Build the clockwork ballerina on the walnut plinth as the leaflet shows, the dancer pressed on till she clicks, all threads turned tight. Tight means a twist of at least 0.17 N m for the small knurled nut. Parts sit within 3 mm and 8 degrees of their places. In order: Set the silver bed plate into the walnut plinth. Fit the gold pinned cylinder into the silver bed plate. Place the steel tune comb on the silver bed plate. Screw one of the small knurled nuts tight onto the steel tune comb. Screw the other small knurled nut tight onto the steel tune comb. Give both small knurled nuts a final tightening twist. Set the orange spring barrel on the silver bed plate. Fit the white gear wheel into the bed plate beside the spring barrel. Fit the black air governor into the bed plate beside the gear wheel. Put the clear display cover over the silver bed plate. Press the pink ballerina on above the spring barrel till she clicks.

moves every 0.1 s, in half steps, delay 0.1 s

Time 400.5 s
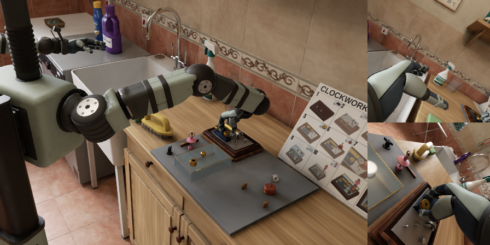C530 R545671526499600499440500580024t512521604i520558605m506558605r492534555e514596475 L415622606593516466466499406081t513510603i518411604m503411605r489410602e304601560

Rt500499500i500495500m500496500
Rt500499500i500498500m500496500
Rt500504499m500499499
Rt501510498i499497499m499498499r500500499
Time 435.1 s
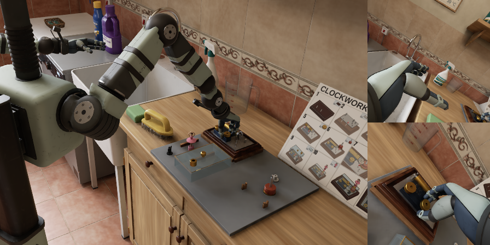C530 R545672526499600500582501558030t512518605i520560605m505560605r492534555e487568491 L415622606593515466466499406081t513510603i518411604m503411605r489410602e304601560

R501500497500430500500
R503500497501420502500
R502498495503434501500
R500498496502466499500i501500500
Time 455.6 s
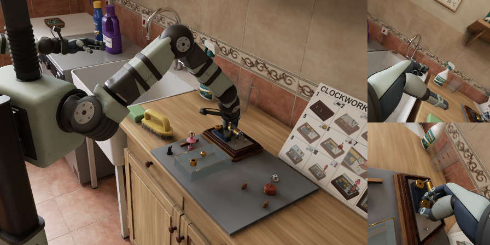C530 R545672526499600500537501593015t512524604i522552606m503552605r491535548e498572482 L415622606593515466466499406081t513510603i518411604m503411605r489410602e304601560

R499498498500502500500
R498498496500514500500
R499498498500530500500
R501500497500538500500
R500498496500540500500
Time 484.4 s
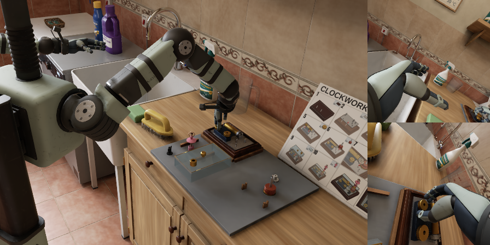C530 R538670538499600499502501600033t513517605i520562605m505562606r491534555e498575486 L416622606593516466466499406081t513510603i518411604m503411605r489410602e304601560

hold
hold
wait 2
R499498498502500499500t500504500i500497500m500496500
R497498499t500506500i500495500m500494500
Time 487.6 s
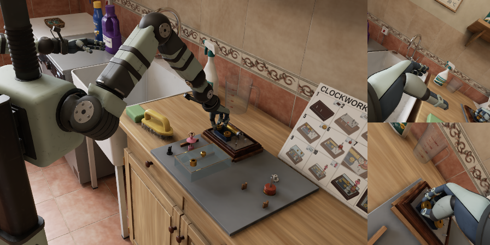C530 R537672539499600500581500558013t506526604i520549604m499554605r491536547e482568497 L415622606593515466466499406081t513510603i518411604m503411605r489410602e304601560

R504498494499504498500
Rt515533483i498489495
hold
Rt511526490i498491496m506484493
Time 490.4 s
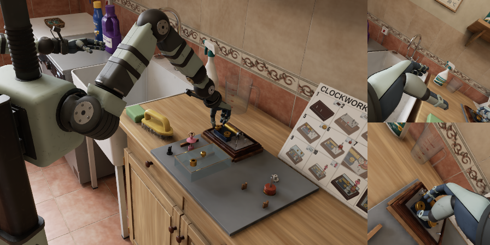C530 R538667537499600500576501565031t512518605i520561605m506561605r491534555e482566494 L415622606593515466466499406081t513510603i518411604m503411605r489410602e304601560

R517498474500448500500
R515500474500448500500
R514500475502446499500
R513500473500446500500
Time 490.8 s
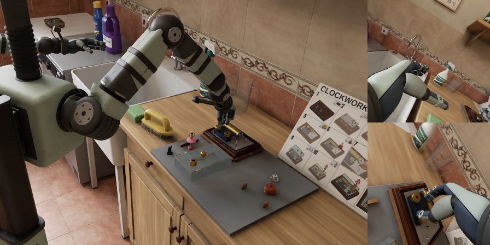C530 R542666532499600499546501589032t512517605i520561605m506561605r491534555e491567485 L416622606593516466466499406081t513510603i518411604m503411605r489410602e304601560

R515502472500448500500
R514512475500452500500
R510522481501458502500
R504524490501474502500
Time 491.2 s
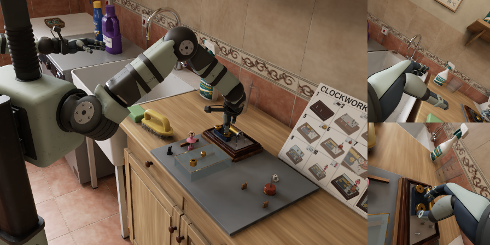C530 R545668527499600499510501599032t512517605i520561605m506561605r491534555e500572478 L415622606593516466466499406081t513510603i518411604m503411605r489410602e304601560

R500520496500490500500
R497512499
hold
hold
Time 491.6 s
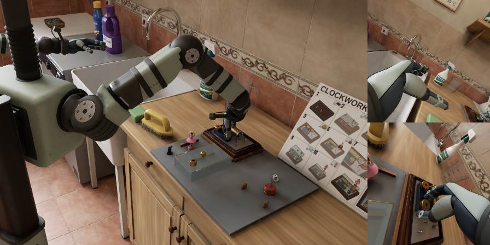C530 R545672526499600499502501600032t512517605i520561605m506561605r491534555e504578478 L416622606593516466466499406081t513510603i518411604m503411605r489410602e304601560

hold
hold
R499496498t500505500i500497500m500497500
R497496499t500506500i500495500m500495500
Rt500506500
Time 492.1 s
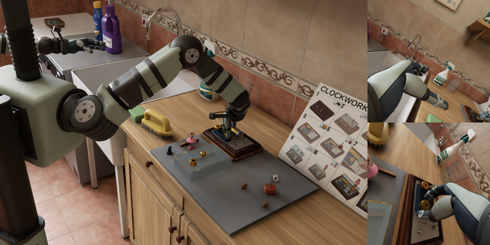C530 R545672526499600499502501600029t512519605i520560605m506560605r491534555e504577478 L416622606593516466466499406081t513510603i518411604m503411605r489410602e304601560

Rt500506500i500495500m500495500
Rt500501499i500495500m500495500
Ri500495500m499500500
Ri500495500
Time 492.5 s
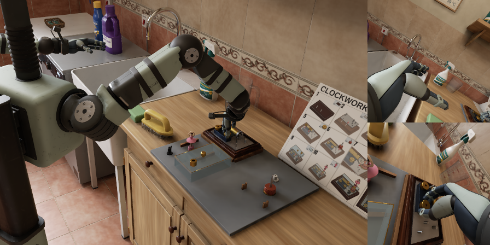C530 R545671526499600499502501600021t512521605i520554605m506556606r491534555e504577478 L415622606593516466466499406081t513510603i518411604m503411605r489410602e304601560

Rt501508498i499498499m500496498
Rt502520494i498493497m500490496r500500498
Rt502522494i498492497m500489497
Rt502523492i499490496m499489496r500500497
Rt502524491i499489496m499488495
Rr500500498
R499498498500504500500r500500498
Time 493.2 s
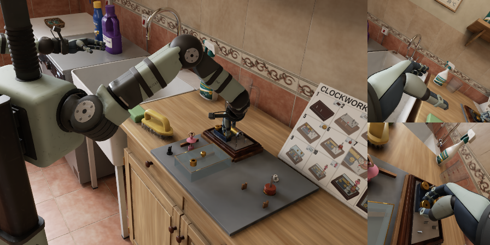C530 R545672526499600499502501600017t513524604i520552605m505554605r491534552e504577478 L415622606593516466466499406081t513510603i518411604m503411605r489410602e304601560

R499498498500520500500t502525490i498489496m500487494r500500498
R500498500500534500500t501523492i498490497m500488495r500500498
R500498500500542500500r500501498
R499498498500544500500t502525490m500487494r500501498
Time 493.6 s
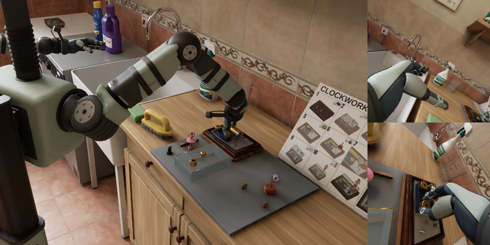C530 R545672526499600499515501599016t513524604i521551605m505554605r491534550e502575479 L415622606593516466466499406081t513510603i518411604m503411605r489410602e304601560

R501498497499544498500t504528488i498489496m499485493r500501498
R502498499499544498500t506531486i497488495m499483492
R504498498500546500500t508532485m499482491r500501499
R503498497500546500500t510532485m499481491r500501499
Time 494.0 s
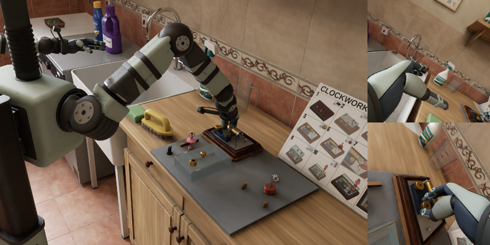C530 R544672527499600499546501589015t508525604i520549604m505555605r491535548e497570482 L415622606593515466466499406081t513510603i518411604m503411605r489410602e304601560

R505498496500546500500t512532485e470490532
R504498494499546498500
R504498494499546498500t515532485m501480490
R504498494500542500500
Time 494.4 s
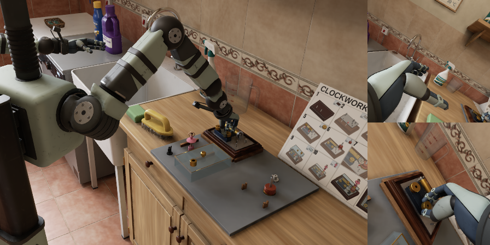C530 R544672527499600500572501570014t505526603i519548604m502556605r491536547e490568487 L415622606593515467466499406081t513510603i518411604m503411605r489410602e304601560

R504498494500528500500
Rt503527487i498490496m497475488
R500500485t497516492i499489496m495483493
Ri499487495
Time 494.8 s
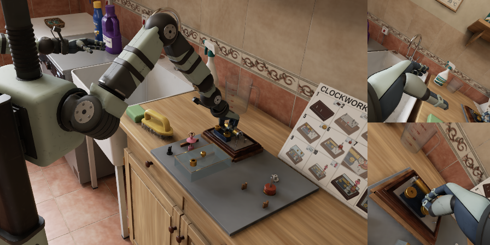C530 R545671528500600501584500554000t520543598i518546603m508550604r491536547e487567491 L415622607593515466466499406081t513510603i518411604m503411605r489410602e304601560

Rt498514492i498485494m500486493
Rt497514491i497484493m503486493
Ri496483493
Rt498513492
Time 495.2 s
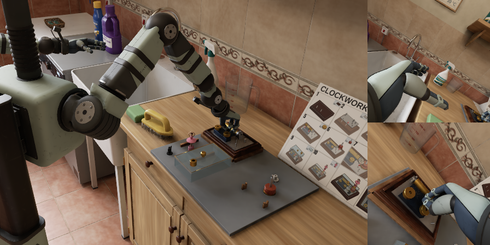C530 R546671528500600501584499554000t519545598i520549605m502548604r491536547e487567491 L416622606593515466466499406081t513510603i518411604m503411605r489410602e304601560

Rt496504498i497490496m501491496r500500502
Rt495486505i503500499m502503500r500498505
Rt494473506i504511500m502513501r500499505
R494502485t493470506i502512500m502514501r500499505
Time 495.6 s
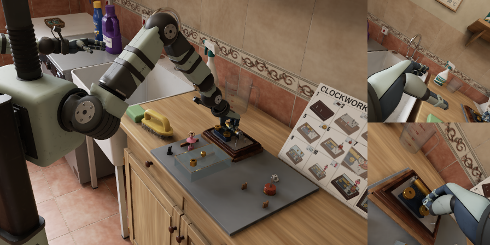C530 R546671528500600501584499554000t519545598i517550605m503548604r491535549e487567491 L416622606593515466466499406081t513510603i518411604m503411605r489410602e304601560

R494502485t491464507m501512501r500499505
Rt488463505i501505500m500505500
Rt486467502i501501500m500501500
Rt495492500
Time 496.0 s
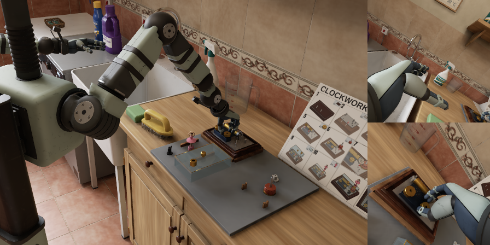C530 R545671526500600500584500554033t514516605i519561605m505562605r491534555e487567490 L415622606593515466466499406081t513510603i518411604m503411605r489410602e304601560

Rt502507500
Rt504513500
Rt503510500
hold
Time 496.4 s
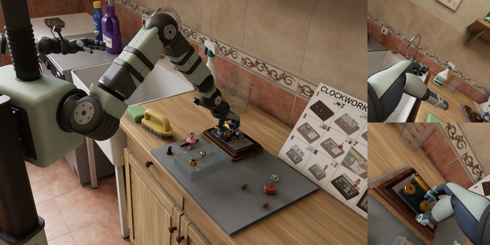C530 R545671526500600500584501554037t511512604i520561605m505562605r491533556e487567491 L416622606593516466466499406081t513510603i518411604m503411605r489410602e304601560

Rt501502500
hold
R501496497
R499494498
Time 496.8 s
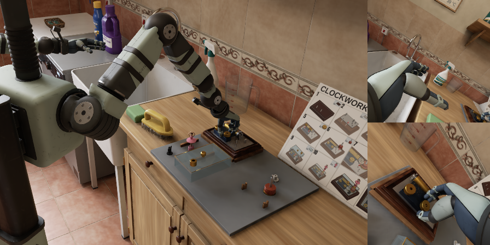C530 R545671526500600500584500554032t512517604i520561605m505562605r491533556e487567491 L415622606593515466466499406081t513510603i518411604m503411605r489410602e304601560

R499490498
R499490498
R501492497
hold
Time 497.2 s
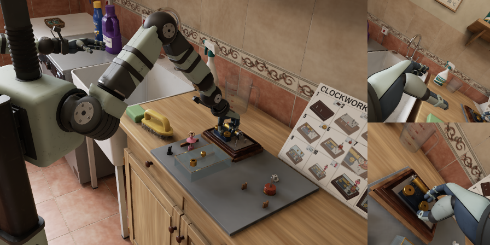C530 R545670526500600500584500554032t513517604i520561605m505562605r491533556e486566490 L415622606593515466466499406081t513510603i518411604m503411605r489410602e304601560

R499498498
hold
hold
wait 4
R500480496t500496500i500504500m500504500
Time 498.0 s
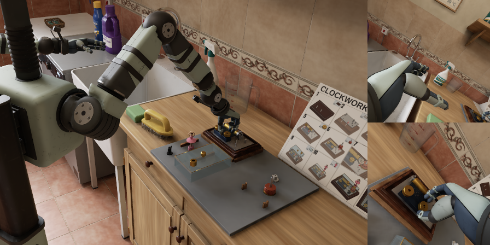C530 R545669526500600500584500554032t513517604i520561605m505562605r491533556e486566490 L415622606593515466466499406081t513510603i518411604m503411605r489410602e304601560

R503462490501502502500t500493500i500507500m500507500
R513456462506508504500m500506500
R522462431512512508500
R531476407517516510500
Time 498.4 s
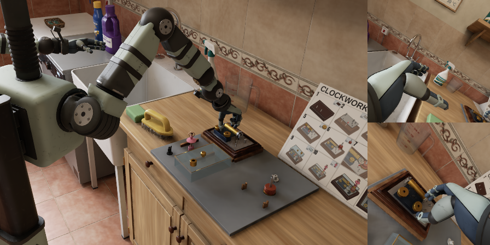C530 R546663524498600501586501552043t513512604i520567605m505568605r491533556e485562486 L415622606593515466466499406081t513510603i518411604m503411605r489410602e304601560

R537488394522520511500
R537498390523522510500
R535500391526522511500
R534502393528524510500e529516428
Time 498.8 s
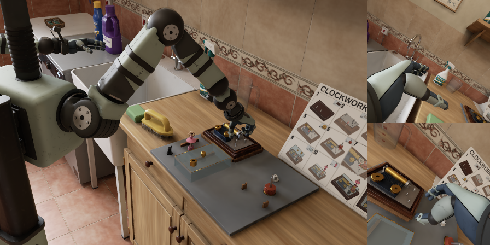C530 R553660503492598517592501539046t512510604i520568605m505569605r491533556e492560466 L415622606593516466466499406081t513510603i518411604m503411605r489410602e304601560

R534502391527524508500e526520457
R534500391526524507500e527524470
R534502391528524506500e532532468
R534502391528524506500e535540464
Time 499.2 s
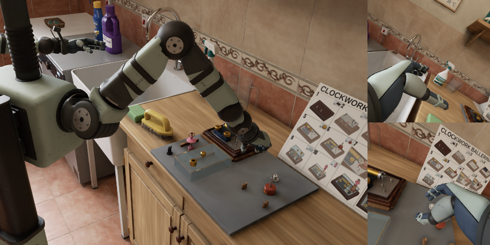C530 R561660482490592538597501523046t512510604i520568605m505569605r491533556e498563454 L415622606593516466466499406081t513510603i518411604m503411605r489410602e304601560

R532502392528524504500e537546463
R529506397525520503500e538554467
R528510409522516500500e538560465
R523522435517514500500e530554462
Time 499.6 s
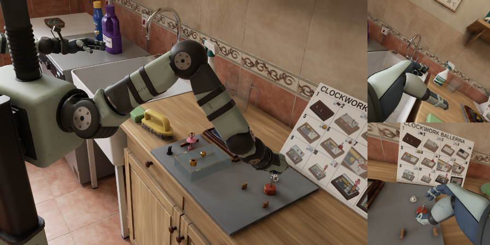C530 R568660460495583556600501506046t512510604i520568605m505569605r491533556e506573446 L416622606593516466466499406081t513510603i518411604m503411605r489410602e304601560

R520534464513512499500e520546464
R511532491508506499500
R502524510
R498512512500502500500
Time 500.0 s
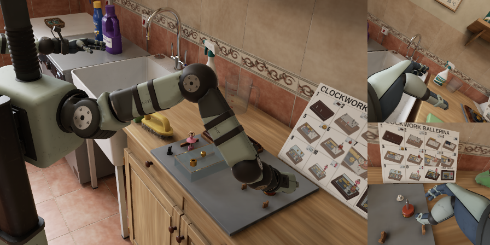C530 R573667451500577564600501498046t512510604i520568605m505569605r491533556e510583439 L416622606593516466466499406081t513510603i518411604m503411605r489410602e304601560

R497504503500502500500
hold
hold
hold
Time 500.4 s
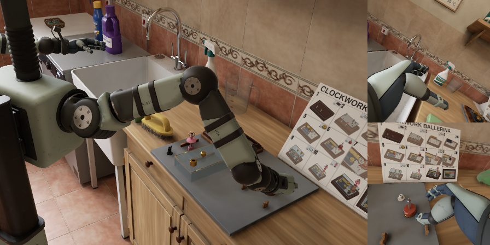C530 R573668452501576564600501498046t512510604i520568605m505569605r491533556e511584439 L416622606593516466466499406081t513510603i518411604m503411605r489410602e304601560

hold
hold
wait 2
R496498502
hold
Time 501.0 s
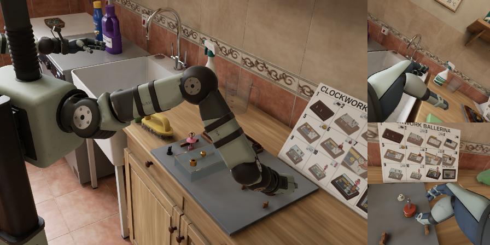C530 R573668452501576565600501498046t512510604i520568605m505569605r491533556e511584439 L416622606593516466466499406081t513510603i518411604m503411605r489410602e304601560

hold
hold
R497512510
R498526522
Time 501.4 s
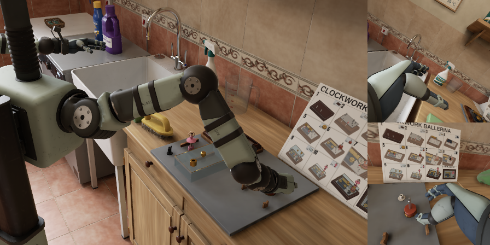C530 R573668453501576564600501498046t512510604i520568605m505569605r491533556e511584439 L416622606593516466466499406081t513510603i518411604m503411605r489410602e304601560

R498538531
R498540533
R499538530
R500530526
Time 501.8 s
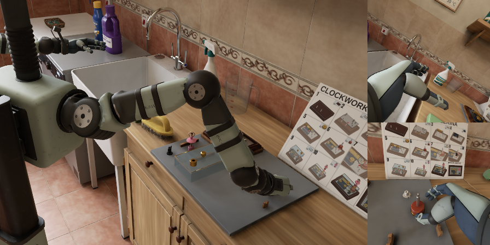C530 R573677460501576565600501498046t512510604i520568605m505569605r491533556e513587440 L416622606593516467466499406081t513510603i518411604m503411605r489410602e304601560

R499522518
R498514512
R498506505
hold
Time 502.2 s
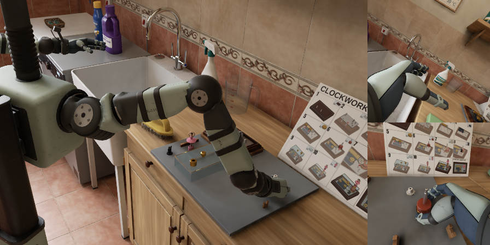C530 R573681463501576564600501498046t512510604i520568605m505569605r491533556e514590441 L416622606593516466466499406081t513510603i518411604m503411605r489410602e304601560

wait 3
Rt500505500i500496500m500497500
Rt500506500i500495500m500495500
Ri500495500m500495500
Rt500505500i500495500m500495500
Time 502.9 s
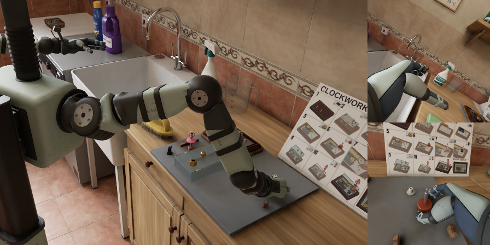C530 R573682463501576564600501498040t513513604i520565605m505566605r491533556e514590441 L416622606593516466466499406081t513510603i518411604m503411605r489410602e304601560

Ri500495500m500495500
Rt500503500i500496500m500495500
Rt500499500i500501500m500499500
Rt500505499i500499500m500498499r500500499
Rt501511498i499496499m500496498r500500497
Rt501515497i499493499m500494498
